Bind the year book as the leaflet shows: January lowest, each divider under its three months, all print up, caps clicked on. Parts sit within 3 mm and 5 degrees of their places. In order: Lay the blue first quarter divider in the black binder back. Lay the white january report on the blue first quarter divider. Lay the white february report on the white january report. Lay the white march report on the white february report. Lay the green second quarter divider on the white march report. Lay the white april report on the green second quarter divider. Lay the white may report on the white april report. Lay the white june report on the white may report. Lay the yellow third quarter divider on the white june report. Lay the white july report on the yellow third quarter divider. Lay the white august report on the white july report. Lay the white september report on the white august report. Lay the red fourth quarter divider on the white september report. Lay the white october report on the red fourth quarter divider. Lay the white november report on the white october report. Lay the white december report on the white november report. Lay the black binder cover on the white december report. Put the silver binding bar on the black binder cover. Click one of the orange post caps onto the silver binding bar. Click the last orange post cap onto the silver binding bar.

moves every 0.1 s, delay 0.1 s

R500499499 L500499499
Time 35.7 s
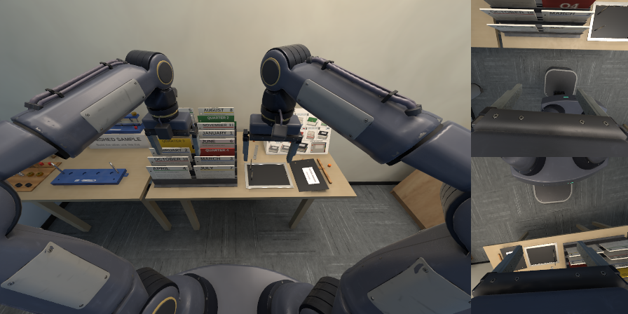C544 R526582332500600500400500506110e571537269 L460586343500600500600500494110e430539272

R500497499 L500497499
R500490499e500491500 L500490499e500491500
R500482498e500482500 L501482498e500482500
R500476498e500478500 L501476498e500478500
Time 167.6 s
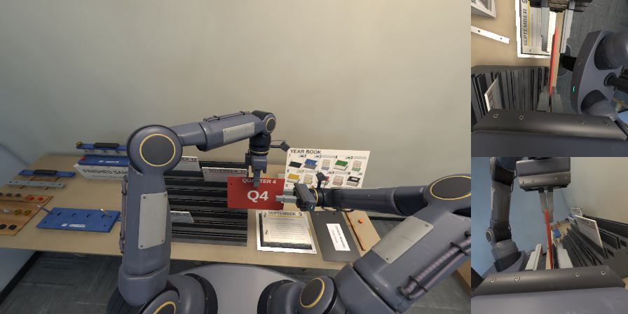C544 R541633334400500507506534594028e611568288 L522624339497594466494466406003e461555313

hold
R499500498500500500472
hold
hold
hold
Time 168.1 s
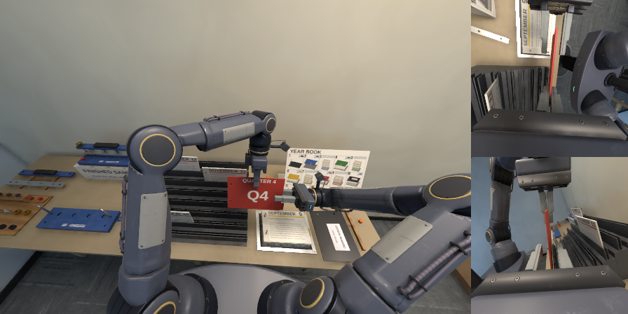C544 R540633334400500507506534594028e611568288 L522624339497594466494466406003e461555313

hold
hold
L499499499500500500524
hold
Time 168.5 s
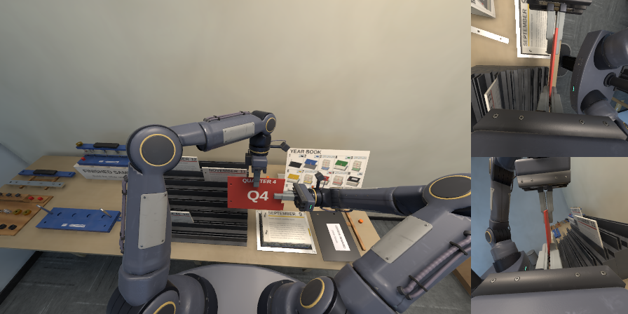C544 R540633335400500507507534594003e611568288 L522624339497594466493466406003e461555313

R499499499
hold
hold
L498500499
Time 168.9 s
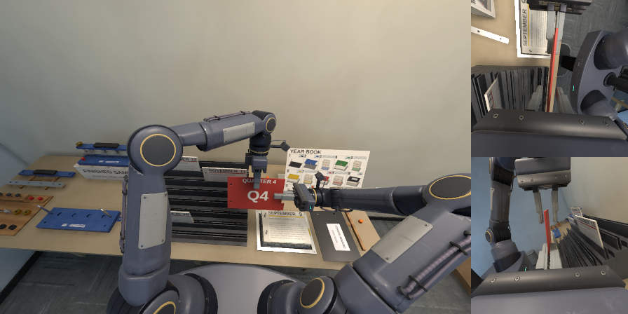C544 R540633334400500507506534594002e611568288 L522624339497594466494466406027e462555313

R500501498 L498497500
R504511494497500500500 L497485504
R511521491493500500500 L494475508501500499500
R521520490488501499500 L478484506502500499500
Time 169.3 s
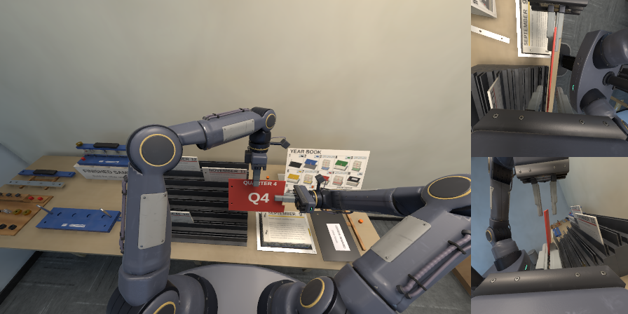C544 R541635334400500507506536593002e612569289 L522622340497594466494466406027e462555313

R529514491484501499500 L459501500503500500500
R532511493482501499500 L450512495504500500500
R533511493481501499500 L450516495504500500500
R533511494481501498500 L452517495504500500500
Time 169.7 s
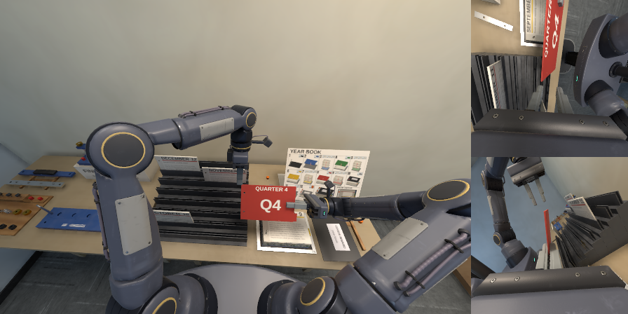C544 R554643330400503508508559580002e614572288 L505621341498596471493471405027e450550308

R534511494481501498500 L451517495504500500500
R531511494482501499500 L451516494504500500500
R529512495482502499500 L450517494504500500500
R525513496481502499500 L450517495504500500500
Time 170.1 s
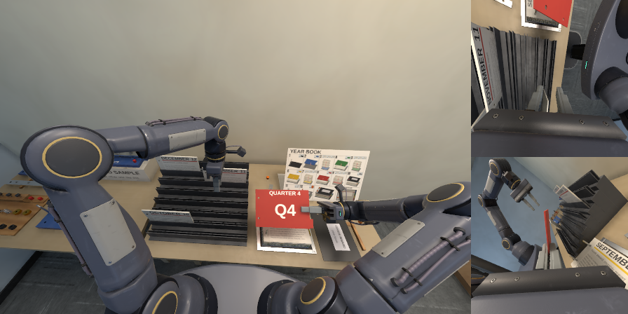C544 R569649327401508509511579560002e616574288 L484629339498597476493476403027e437546299

R520514497481501499500 L452516495503500500500
R514516499482501499500 L452517495504500500500
R509517500482501499500 L451517495504500500500
R505518500481501499500 L450517494504500500500
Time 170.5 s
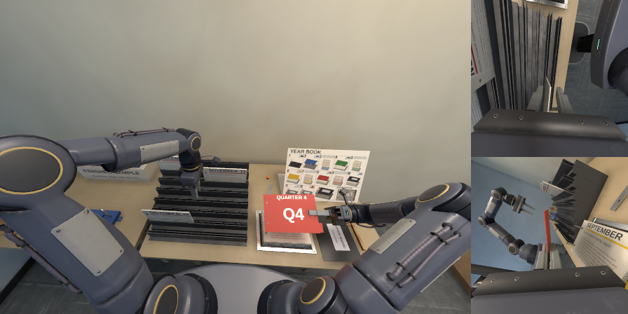C544 R578656327401511508513593535002e617579290 L463637338499598482493482402027e428544289

R502519501482502499500 L451517495504500500500
R500519502483502499500 L451517495504500500500
R500520502483501498500 L451518495504500500500
R500520501488500499500 L454522494505500500500
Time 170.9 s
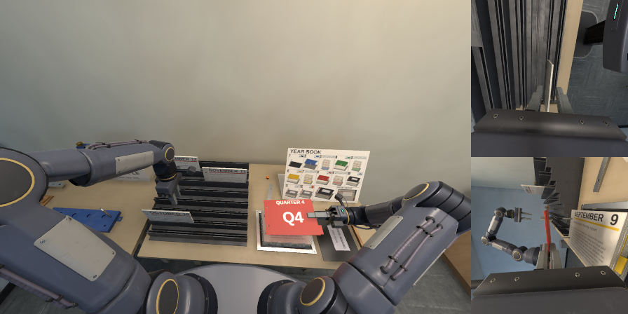C544 R579664328401514507515599508002e618584295 L441645336499599487493487401027e423543281

R500519500494501500500 L462526493507500500500
R500512499497501500500 L478527494508500500500
L492525495507500500500
L498515497505500500500
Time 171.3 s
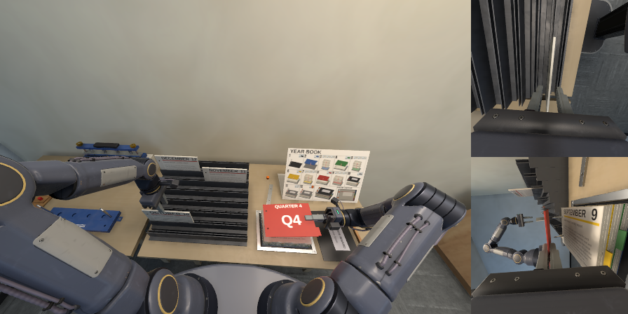C544 R579671328401516506515599498002e618590299 L428656334500600497493497400027e421543279

R499499499 L500505498
hold
hold
R500504499 L500507500
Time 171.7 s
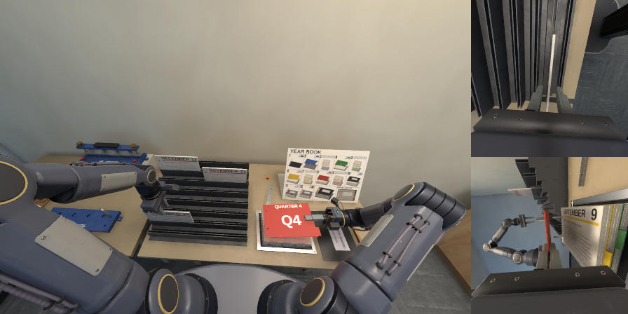C544 R579671328401516506516599499002e618590299 L428659333500600500493500400027e420544279

R500509499 L499514500
R500512499e505512500 L499518499
R499514499 L500518499
R499518499 L500517499
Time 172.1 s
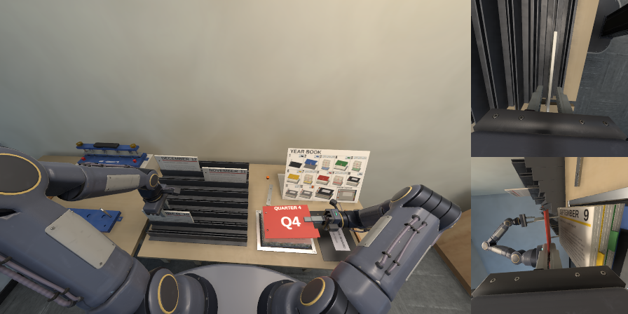C544 R579674328401516506516599499002e619593299 L428664334500600500493500400027e419545283

R500521499 L500515499
R500514499 L499510498
hold
hold
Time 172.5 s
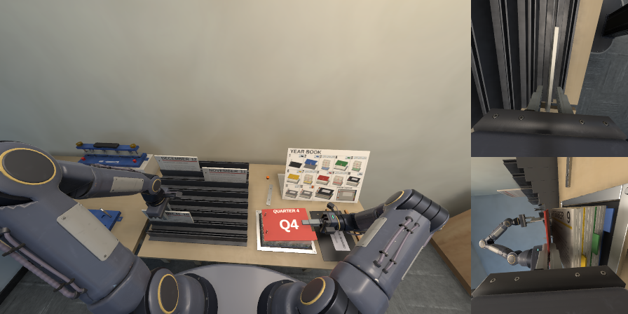C544 R579682328401515506515599498002e620600301 L428671333500600500493500400027e418548289

R499499499 L500499500500500500474
hold
hold
hold
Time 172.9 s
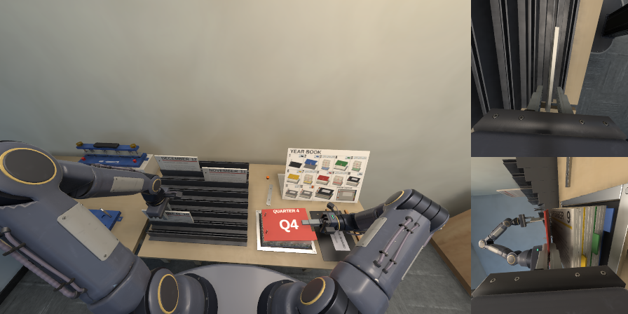C544 R579682328401516506516599499002e620600301 L428670334500600500493500400023e418548289

hold
hold
R500499499501500500534
hold
R500499499500500500500
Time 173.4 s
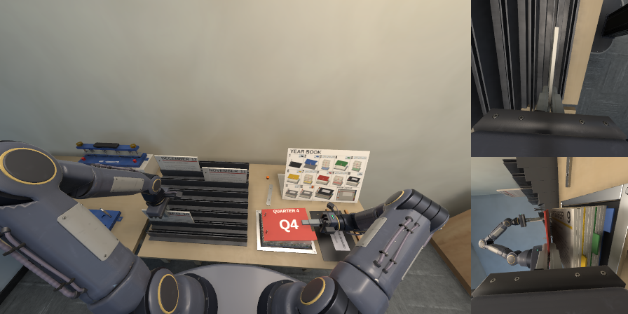C544 R579682328401516506516599499002e620600301 L428670334500600500493500400005e418548289

hold
hold
hold
R502500499 L499497499
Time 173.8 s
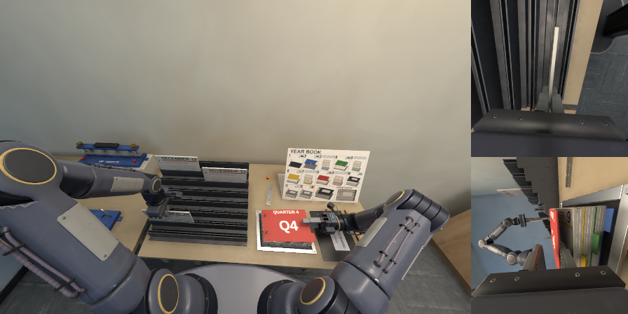C544 R579682328401516506516599499036e620600301 L428670334500600500493500400005e418548289

R515500498 L500483499
R529498497501500500492 L500466499
R531493498504500500500 L500453500497500501500
R523488499509499501500 L500447502493500501500
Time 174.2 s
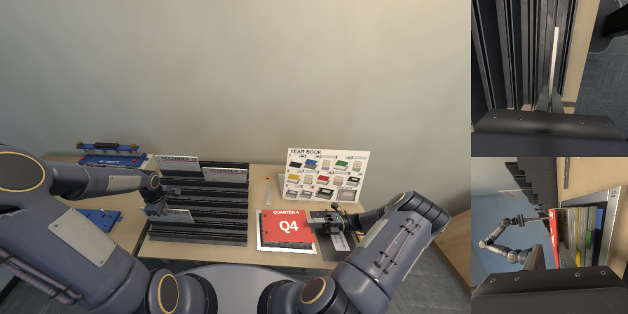C544 R586682327401516506516599500036e622602299 L428663334500600500493500400005e420545283

R505482501514499501500 L499445504490500500500
R489478503517499501500 L500446504489500500500
R482476503518499501500 L506449504489500500500
R481476503519498501500 L515453504490500501500
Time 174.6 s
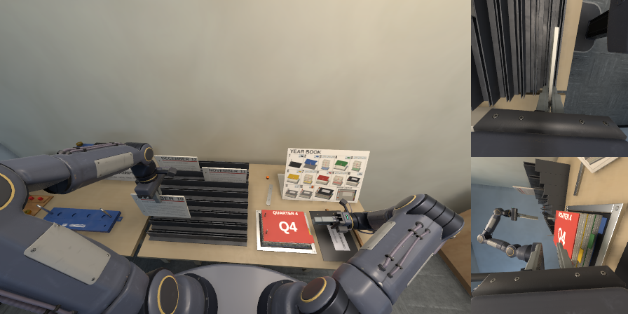C544 R589675328401513507515597519028e623598296 L428640335499599487493487401005e422542275

R482476503519498501500 L531467503492500501500
R482476502518499501500 L546484503495500500500
R482476502518499502500 L553495502497500500500
R482476502519499502500 L553498501498500500500
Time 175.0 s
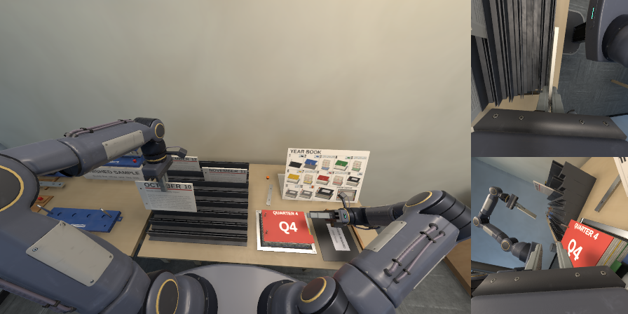C544 R581665330401510509513588545028e622589293 L442626337498597476493476403005e424542279

R482476502519499501500 L554499501498500500500
R482476502518499501500 L554499501498500499500
R482476503519498501500 L554498501498500499500
R482476502519498501500 L554498501498500500500
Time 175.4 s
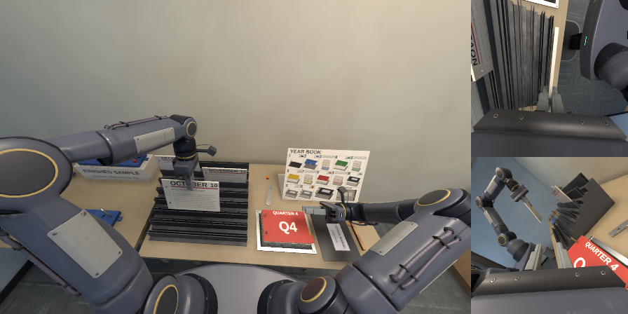C544 R574655331401506509511572568028e620582290 L465625338498596473493473404005e429544289

R481475502519499501500 L554498501498500500500
R481475502518499502500 L554499501498500499500
R480475502518498502500 L552499501498500499500
R478473502518499501500 L554498501
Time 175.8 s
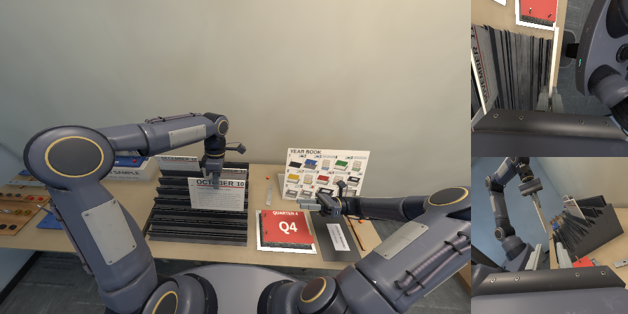C544 R566644332400502508508550586028e618576287 L489625338498595470494470405005e439547301

R477475501511499500500 L553498501499500500500
R478478500504500500500 L552498500498500500500
R486487500501500500500 L545499501
R495495500 L535499501499500499500
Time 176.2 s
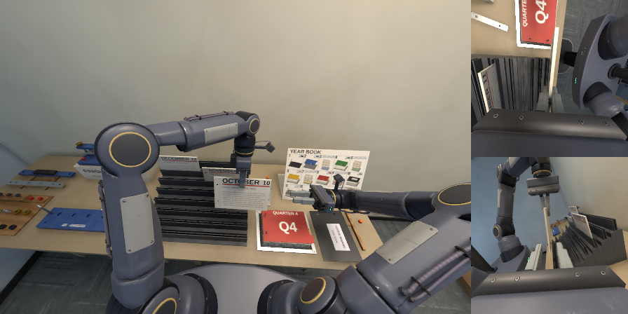C544 R556634334400501507506535594028e614570284 L512624339497594467493467406005e454552310

L518499500
hold
hold
hold
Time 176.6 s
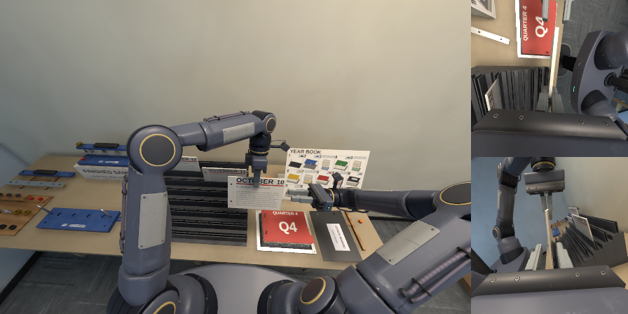C544 R555633334400500507506534594028e614569284 L522624339497594466493466406005e461555313

hold
hold
R499500499
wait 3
R489499499
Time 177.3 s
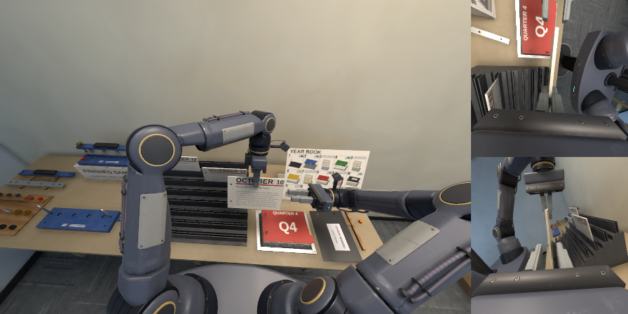C544 R555633334400500507506534594028e614569284 L522624339498594466493466406005e461555313

R479499499
R474499499501500500500
R474499500e499502504
R475499500
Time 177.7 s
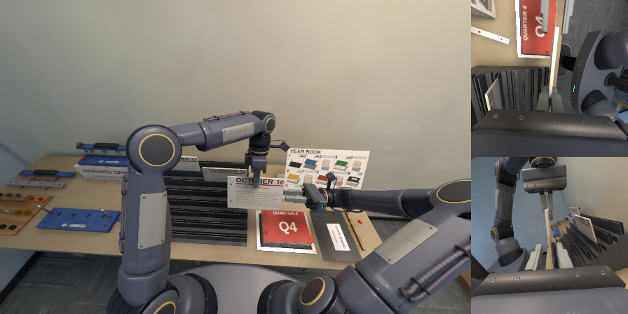C544 R548633334400500507506534594028e613569286 L522624339498594466493466406005e461555313

R479499501
R487499500
hold
hold
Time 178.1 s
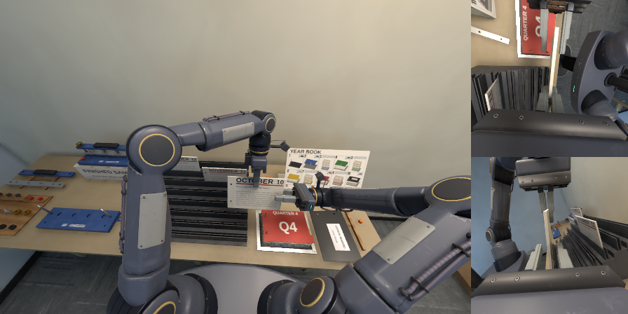C544 R540633335400500507506534594028e612569287 L522624339498594466493466406005e461555313

R499500499500501500472
hold
R499499499500500500500
hold
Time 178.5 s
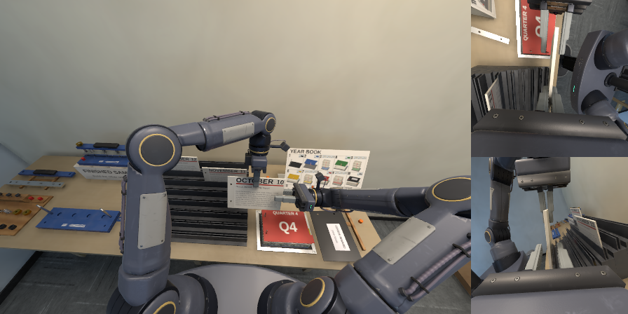C544 R540633335400500508507534594028e612569287 L522624339498594466493466406005e461555313

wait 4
L499500499500500500521
hold
hold
hold
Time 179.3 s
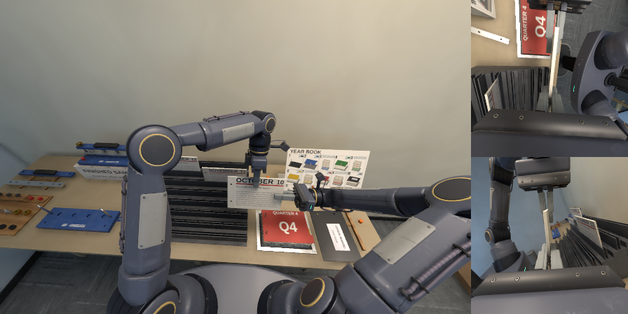C544 R540633335400500507507534594005e612569287 L522624339498594466493466406005e461555313

hold
hold
R499501498 L499497500
R504511494497500500500 L498485505
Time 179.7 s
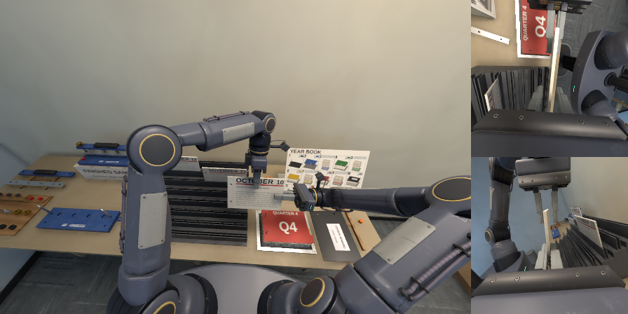C544 R540633335400500507507534594005e612569287 L522624339498594466493466406026e461555313

R511521490493500500500 L495474512501500500500
R521520490488501500500 L483482524506500500500
R529514492484501499500 L469499533510500500500
R533511493481501499500 L461509536511499499500
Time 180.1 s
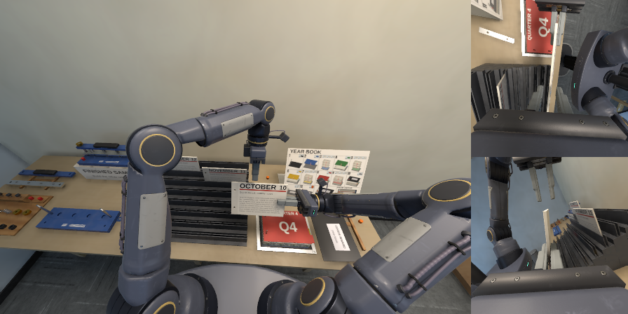C544 R545640332400501508507544590005e614572288 L519617345497595469493469405026e460555313

R534511493481501499500 L460513536512500499500
R533511493481501499500 L462514536512500499500
R532511494481502499500 L463514535512500499500e479502501
R531511495482502499500 L464519533511500499500
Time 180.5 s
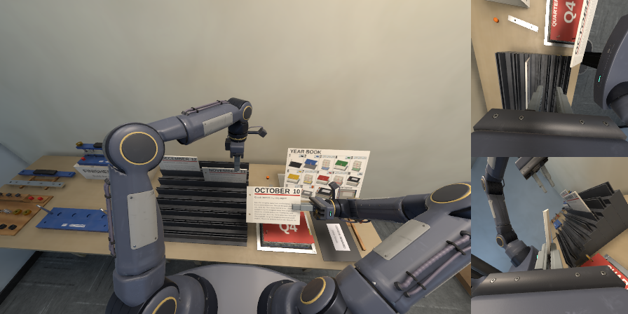C544 R560645329400505508510567573005e616573287 L503622362499599486493486401026e452554312

R530512495482501499500 L468523530510500500500
R525513496481501499500 L480527518507500500500
R520514497481501499500 L493526505
R514516498481501499500 L498517499
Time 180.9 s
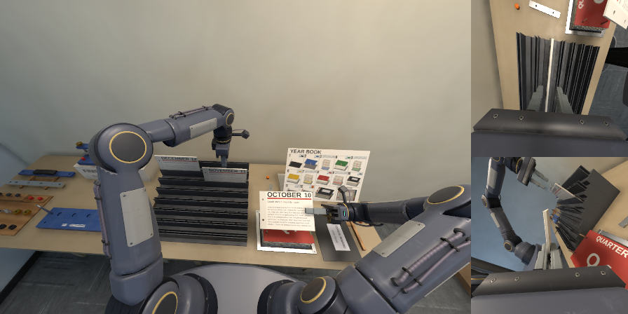C544 R573651327401509509513585552005e618576287 L491632374500600500493499400026e445555313

R510517499481501499500
R505518500482502499500
R502519501482502499500
R500519501482501499500
